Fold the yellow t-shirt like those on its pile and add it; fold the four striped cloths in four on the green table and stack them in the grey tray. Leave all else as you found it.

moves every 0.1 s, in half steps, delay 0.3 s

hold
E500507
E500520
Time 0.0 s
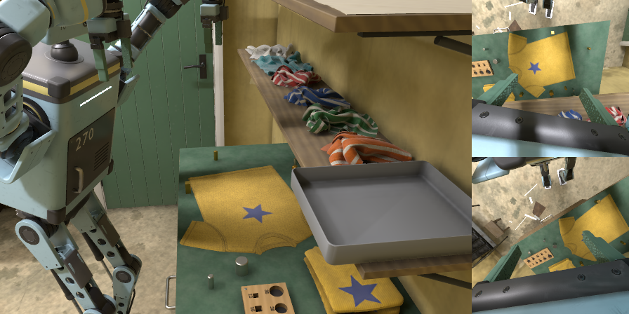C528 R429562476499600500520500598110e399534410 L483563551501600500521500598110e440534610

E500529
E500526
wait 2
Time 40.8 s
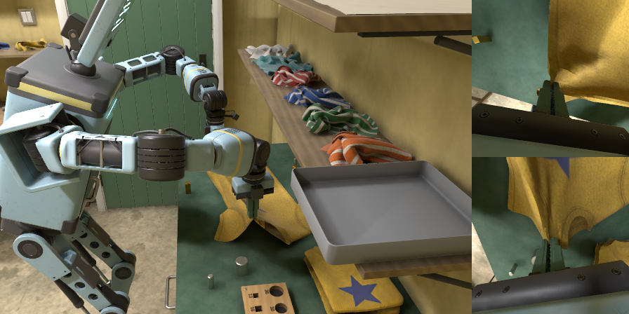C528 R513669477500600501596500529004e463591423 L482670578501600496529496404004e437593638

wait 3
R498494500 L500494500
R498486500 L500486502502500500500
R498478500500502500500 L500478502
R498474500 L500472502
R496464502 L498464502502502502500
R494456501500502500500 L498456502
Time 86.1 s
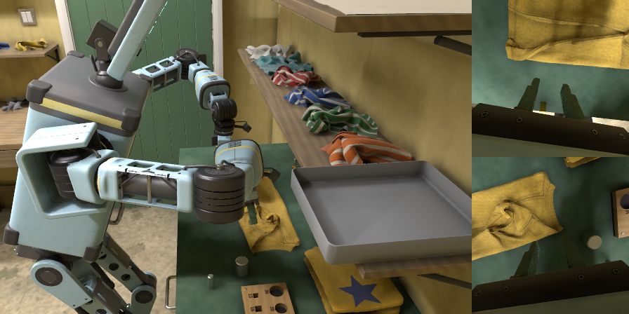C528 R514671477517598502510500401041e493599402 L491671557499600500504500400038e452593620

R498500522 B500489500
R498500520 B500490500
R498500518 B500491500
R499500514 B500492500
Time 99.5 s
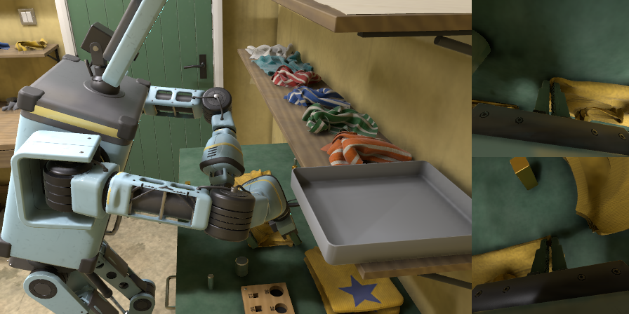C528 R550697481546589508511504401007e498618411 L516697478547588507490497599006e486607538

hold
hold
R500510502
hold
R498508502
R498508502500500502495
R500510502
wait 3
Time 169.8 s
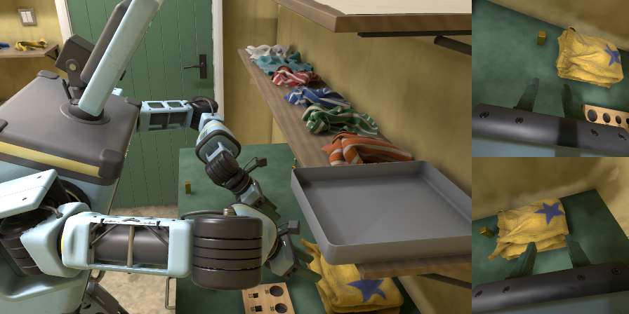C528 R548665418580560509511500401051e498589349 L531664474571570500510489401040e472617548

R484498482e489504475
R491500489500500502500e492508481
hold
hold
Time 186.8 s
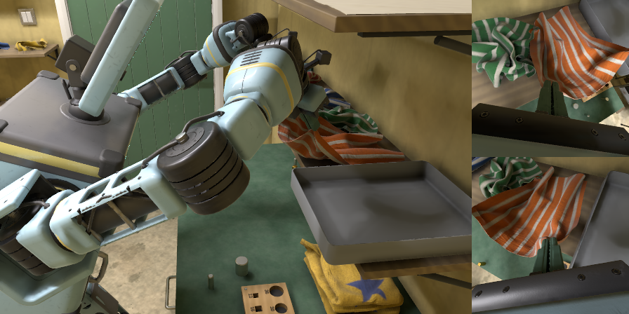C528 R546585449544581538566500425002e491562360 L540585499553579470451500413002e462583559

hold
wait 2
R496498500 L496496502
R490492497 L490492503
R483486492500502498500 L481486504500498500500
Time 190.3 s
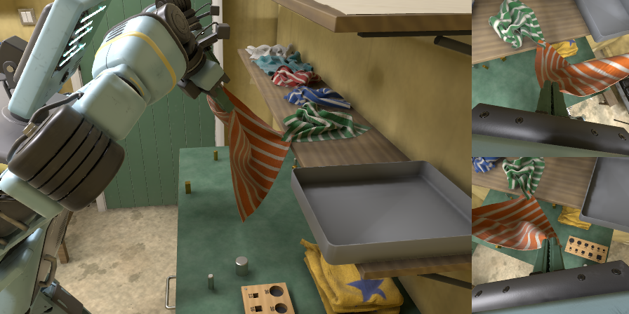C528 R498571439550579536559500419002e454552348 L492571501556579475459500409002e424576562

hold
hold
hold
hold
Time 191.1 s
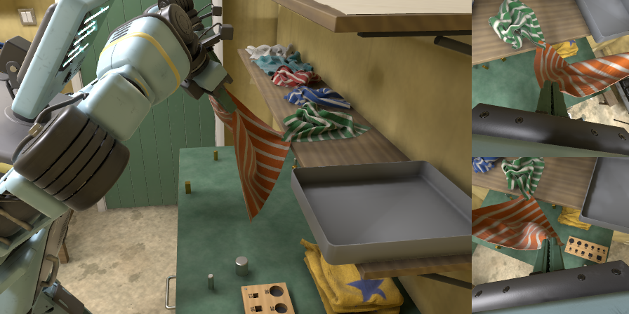C528 R499571439549579536559500420002e454552348 L492571501556579475459500409002e424576562

hold
hold
hold
hold
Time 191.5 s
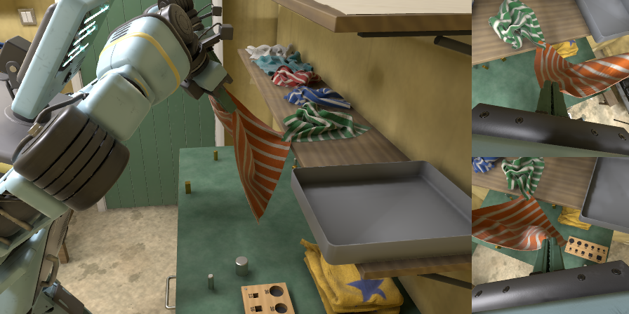C528 R499571439549579536559500420002e454552348 L492571501556579475459500409002e424576562

hold
hold
hold
hold
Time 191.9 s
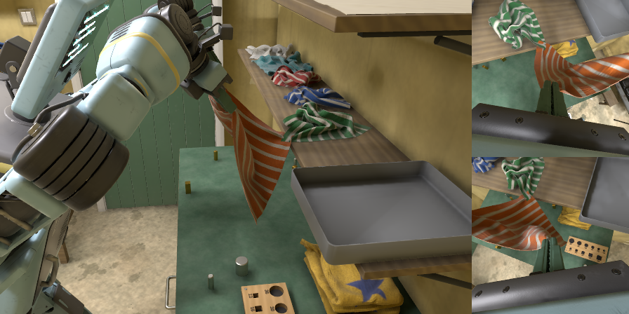C528 R499571439549579536559500420002e454552348 L492571501556579475459500409002e424576562

hold
hold
hold
hold
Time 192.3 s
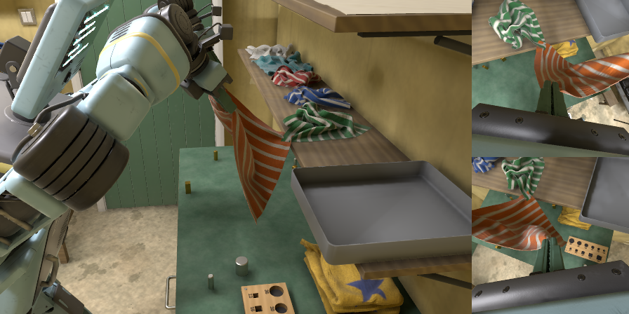C528 R499571439549579536559500420002e454552348 L492571501556579475459500409002e424576562

hold
L500500500500500500518
hold
hold
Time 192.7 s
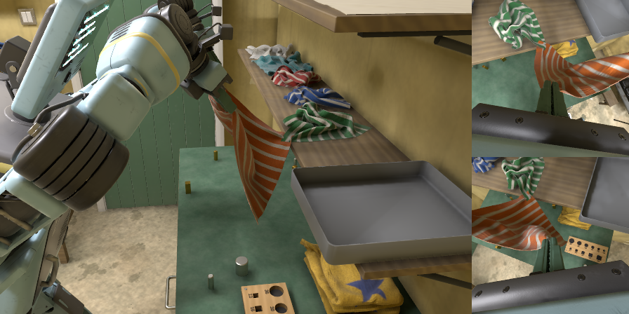C528 R499571439549579536559500420002e454552348 L492571501556579475459500409002e424576562

hold
hold
hold
hold
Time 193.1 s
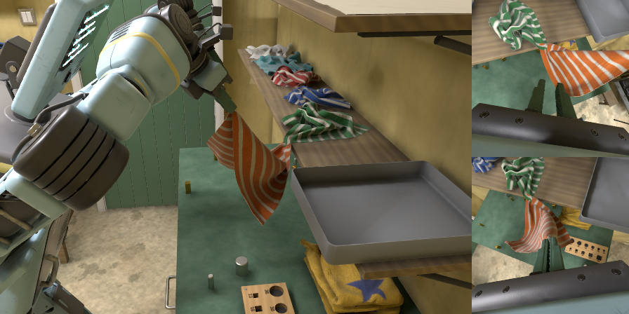C528 R499571439549579536559500420002e454552348 L492571501556579475459500409020e424576562

L504494502500496502500
L507488505502490502500
L517488506502486504500
L529494507501484506500
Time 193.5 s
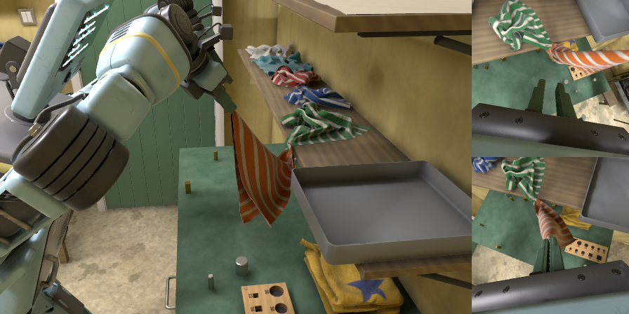C528 R499571439549579536559500420002e454552348 L492571501556579476460500408020e424576562

L550504504501484506500
L566512499502488504500
L573520494502490504500
L571524492502490504500
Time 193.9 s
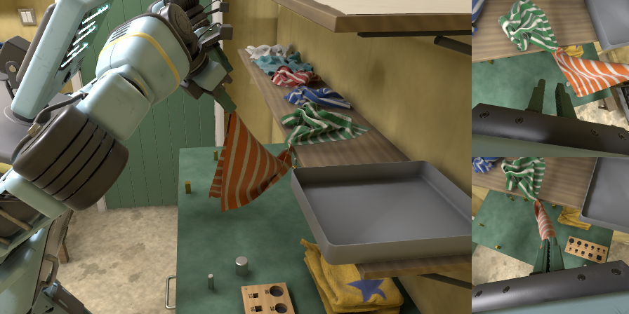C528 R499571439550579536559500420002e454552348 L497569503555581482470500405020e427573558

L569526492502490502500
L567528492502490502497
L568530490500490502500
L568532490500490502500
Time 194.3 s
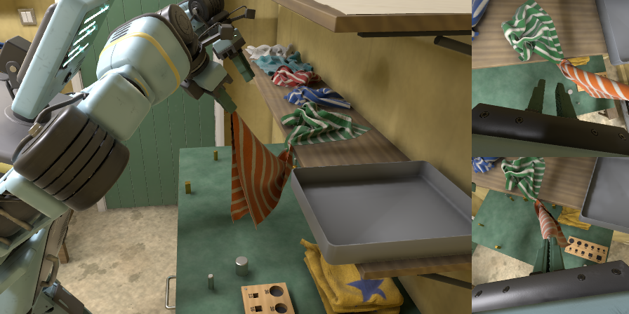C528 R499571439549579536559500420002e454552348 L513573502553584487478500403020e435573550

L566534489502490502500
L564536489502490502500
L560540489502490502500
L557544490502490504500
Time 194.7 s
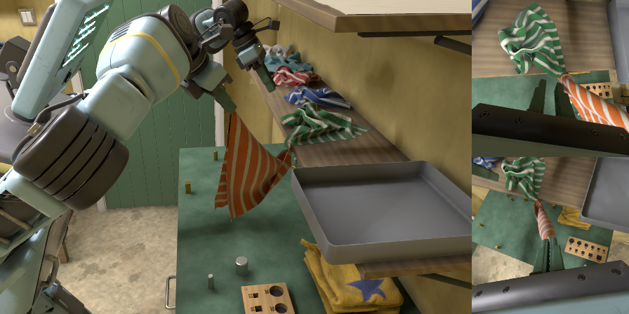C528 R499571439550579536559500420002e454552348 L528580499552585492485499401017e443573541

L551550492500490504500
L545556493500488502497
L537564494502488504500
L529566495502490504500
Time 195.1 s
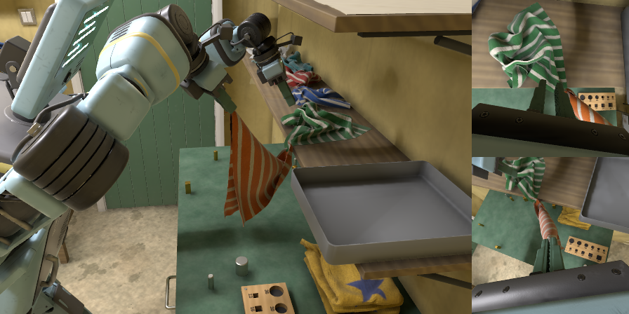C528 R499571439550579536559500420002e454552348 L541589497549587496492500400017e450575530

L519562496500492502500
L508550499
L502538502500498500500
L500528500
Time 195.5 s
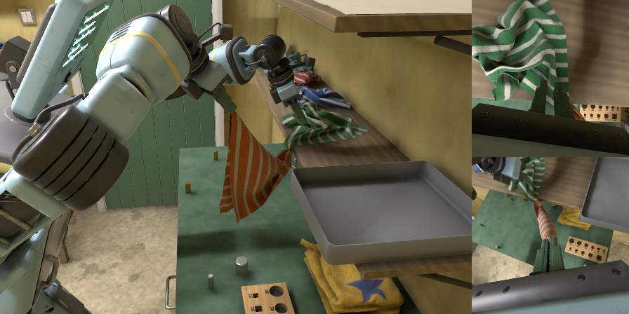C528 R499571439549579536559500420002e454552348 L549603496547588500501500400014e455581522

L500514500
L500504500
hold
hold
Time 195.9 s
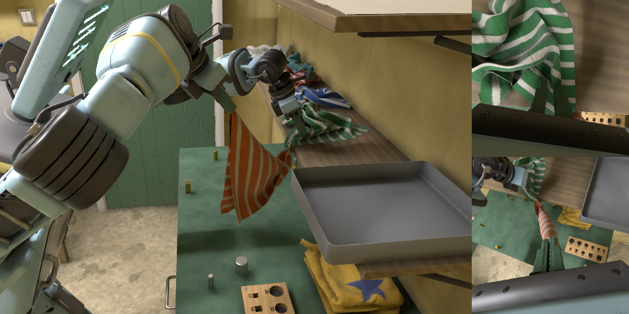C528 R499571439549579536559500420002e454552348 L549611496547588501502500400014e456585524

hold
L500502500
L500506500
L500508500
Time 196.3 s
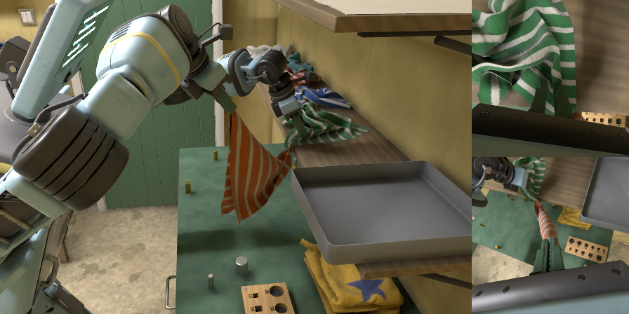C528 R499571439549579536559500420002e454552348 L549611496547588501502500400014e455585524

L500508500
L500508500
L500510500
hold
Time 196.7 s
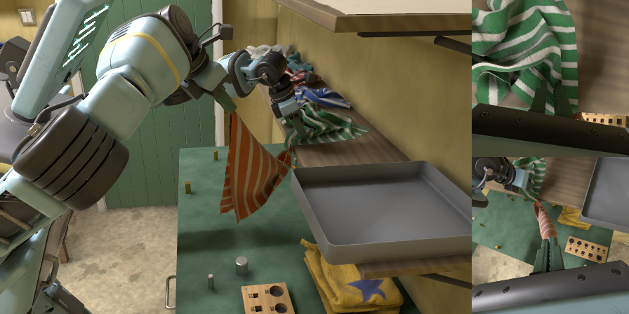C528 R499571439549579536559500420002e454552348 L549612496547588501502500400014e456586524

hold
hold
hold
hold
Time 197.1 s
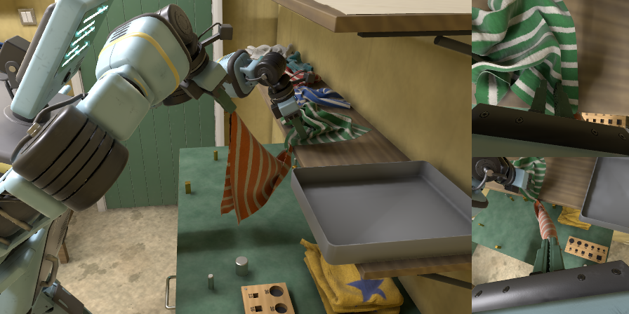C528 R499571439549579536559500420002e454552348 L549612496548588501502500400014e455586525

hold
R499498494
R496498485500498500500
R493498475
R493498469500496502500
R490496461498496502500
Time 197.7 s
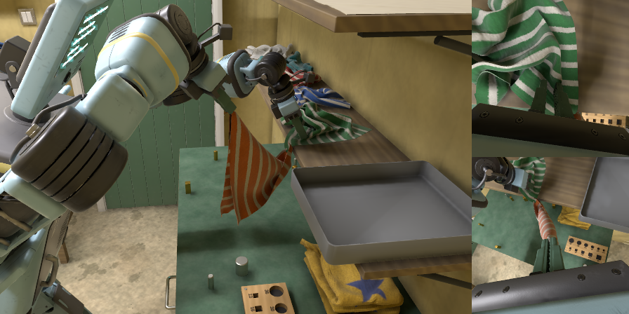C528 R498571438549579536560500420002e454552348 L549612496548588501502500400014e455586525

R487498452498496502500
R486496450500494502500
R487498452500494502500
R491498459498496502500
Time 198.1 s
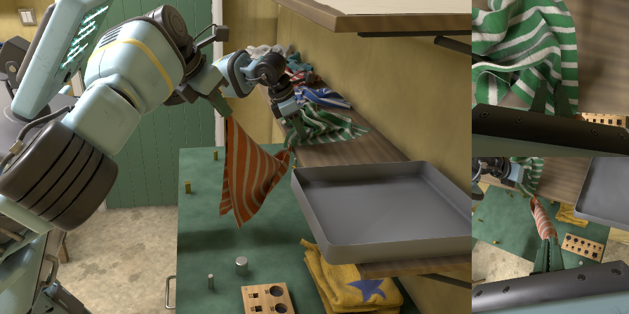C528 R496570430548580537562499421002e452554341 L549612496548588501502500400014e455586525

R492498467498496502500
R493498475
R496500481
R499498490500500502500
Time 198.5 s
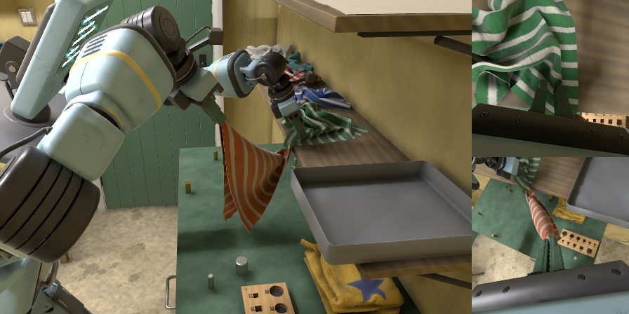C528 R493570420545580539565500424002e450557332 L549612496548588501502500400014e455586525

R500498498
hold
hold
hold
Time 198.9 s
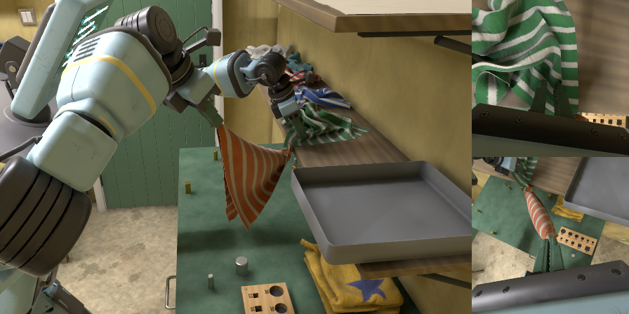C528 R492569417544581539566500425002e448558329 L549612496548588501502500400014e455586525

hold
hold
R504500500
hold
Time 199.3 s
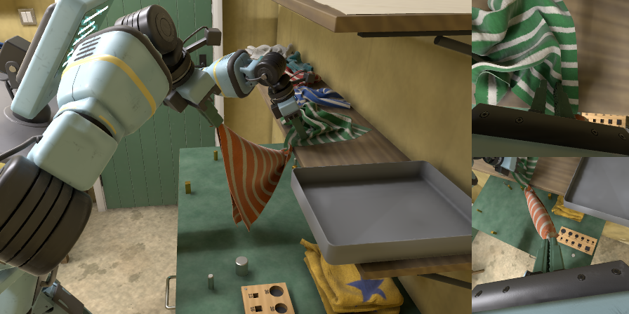C528 R492569417544581539566500425002e448558329 L549612496548588501502500400014e455586525

hold
R500502502
hold
hold
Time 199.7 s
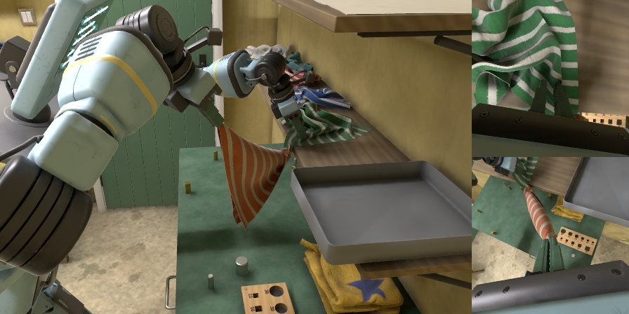C528 R493569417544581539566500425002e448558329 L549612496548588501502500400014e455586525

hold
hold
hold
R500500498
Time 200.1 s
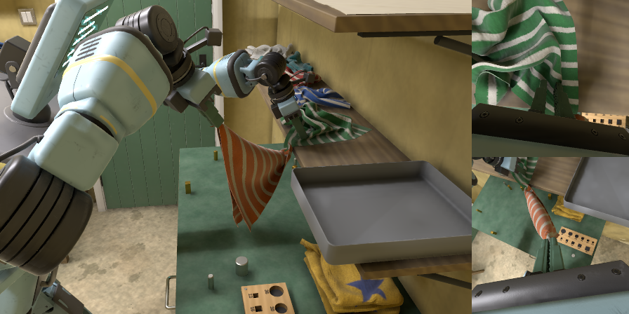C528 R492569417544581539566500425002e449558329 L549612496548588501502500400014e455586525

R499500494
R499500492
R499500492
R497500492
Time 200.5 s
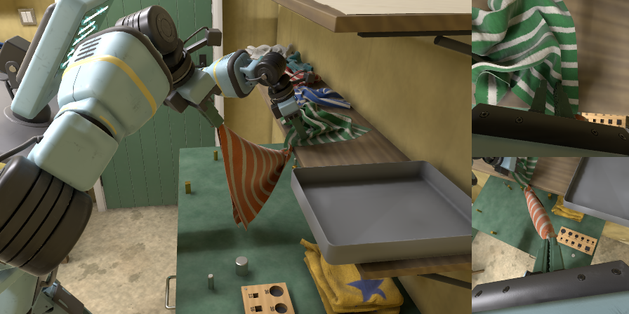C528 R492569417544581539566500425002e448558329 L549612496548588501502500400014e455586525

R497500490
R497500490
R497500490
R497500490
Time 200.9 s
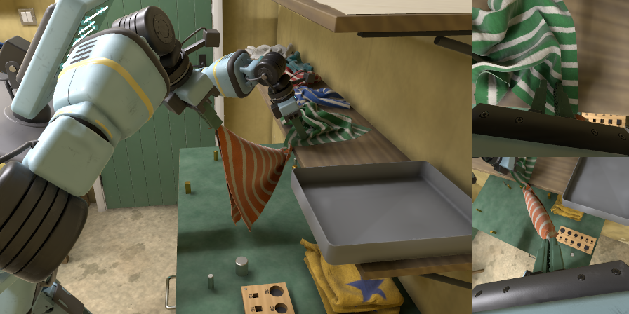C528 R492569415544581539566500425002e448559328 L549612496548588501502500400014e455586525

R497500490
R497500490
R497500490
R497500490
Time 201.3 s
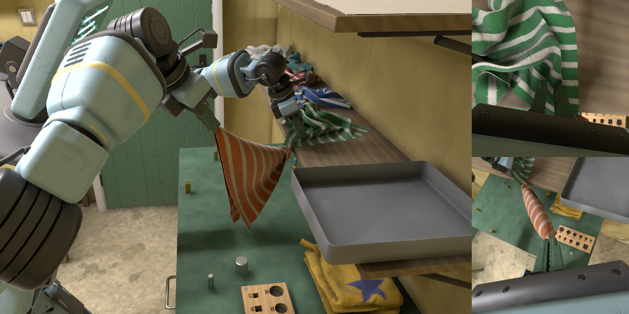C528 R491569412544581539566500425002e447560326 L549612496548588501502500400014e455586525

R497500492
R497500492e503510494
R497500490e505512494
R497502488
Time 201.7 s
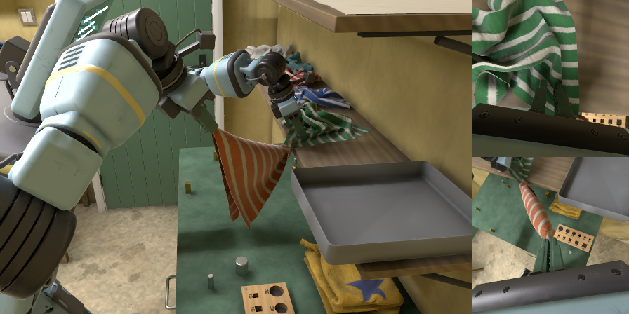C528 R490569410544581539566500425002e446560324 L549612496548588501502500400014e455586525

R497500490
R497500490
R497500490
R497500490
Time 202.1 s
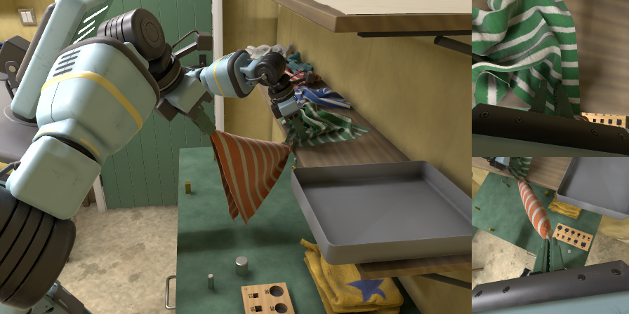C528 R489569408544581539566500425002e446562322 L549612496548588501502500400014e455586525

R497500490
R497500490
R497500490
R497500490
